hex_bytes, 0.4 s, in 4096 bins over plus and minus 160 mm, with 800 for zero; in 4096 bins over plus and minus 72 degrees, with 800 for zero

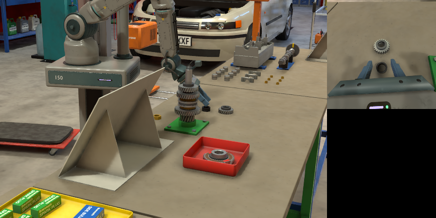R 192 576 1928, 69 71 -13, -19 0 -98, 53. Base. Camera 1420, 0 30 95, 100 -1 0

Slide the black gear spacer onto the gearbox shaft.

73C7F38BF80080080083D800800800
